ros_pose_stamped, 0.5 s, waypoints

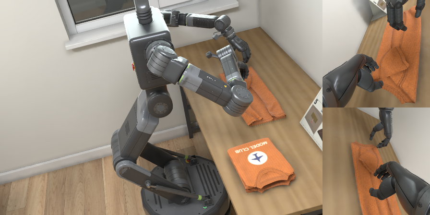R 366 21 107, -5 -5 -100, 70 71 -7, 40, tips 15 19 124, 21 74 126, 4 74 125, -12 74 122, -28 77 109. L 449 215 91, -5 5 -100, -67 74 7, 40, tips 15 -19 125, 21 -74 125, 4 -74 125, -13 -74 122, -28 -76 109. Base. Camera -73 -1500 1174, 3 81 -59, 97 -17 -19
right_pose: {position: {x: 0.3659, y: 0.0211, z: 0.1073}, orientation: {x: -0.381, y: -0.924, z: 0.034, w: 0.013}}
right_gripper: {position: 0.0400}
right_thumb: {thumb_x: 0.0151, thumb_y: 0.0193, thumb_z: 0.1242}
right_index: {index_x: 0.0212, index_y: 0.0742, index_z: 0.1255}
right_middle: {middle_x: 0.0040, middle_y: 0.0743, middle_z: 0.1252}
right_ring: {ring_x: -0.0124, ring_y: 0.0745, ring_z: 0.1215}
right_little: {little_x: -0.0279, little_y: 0.0771, little_z: 0.1092}
left_pose: {position: {x: 0.4494, y: 0.2151, z: 0.0911}, orientation: {x: 0.358, y: -0.933, z: -0.034, w: 0.015}}
left_gripper: {position: 0.0402}
left_thumb: {thumb_x: 0.0147, thumb_y: -0.0191, thumb_z: 0.1246}
left_index: {index_x: 0.0211, index_y: -0.0743, index_z: 0.1253}
left_middle: {middle_x: 0.0039, middle_y: -0.0744, middle_z: 0.1255}
left_ring: {ring_x: -0.0130, ring_y: -0.0744, ring_z: 0.1218}
left_little: {little_x: -0.0279, little_y: -0.0763, little_z: 0.1089}
base: {forward: 0.0000, left: 0.0000, turn_left: 0.000}

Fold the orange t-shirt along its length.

right_pose: {position: {x: 0.3575, y: 0.1881, z: 0.0842}, orientation: {x: -0.085, y: -0.996, z: 0.000, w: 0.000}}
right_thumb: {thumb_x: 0.0150, thumb_y: 0.0194, thumb_z: 0.1242}
right_index: {index_x: 0.0212, index_y: 0.0745, index_z: 0.1252}
right_middle: {middle_x: 0.0038, middle_y: 0.0746, middle_z: 0.1252}
right_little: {little_x: -0.0277, little_y: 0.0765, little_z: 0.1093}
left_pose: {position: {x: 0.5029, y: 0.2325, z: 0.0740}, orientation: {x: 0.071, y: -0.997, z: -0.001, w: 0.002}}
left_gripper: {position: 0.0404}
left_thumb: {thumb_x: 0.0148, thumb_y: -0.0189, thumb_z: 0.1247}
left_middle: {middle_x: 0.0039, middle_y: -0.0745, middle_z: 0.1255}
left_ring: {ring_x: -0.0129, ring_y: -0.0745, ring_z: 0.1218}
left_little: {little_x: -0.0279, little_y: -0.0765, little_z: 0.1089}
base: {forward: 0.0002, left: 0.0001, turn_left: 0.000}
